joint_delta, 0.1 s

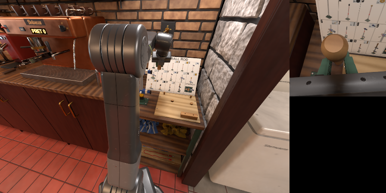R joints 31 22 64 9 52 -13, 580 -354 264, 63 -24 -74, -35 -94 0, 24. Torso joints 280. Base. Camera -86 -29 530, 77 -25 -59, -31 -95 0

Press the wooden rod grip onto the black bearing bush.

R475475463473559543476 B500500500
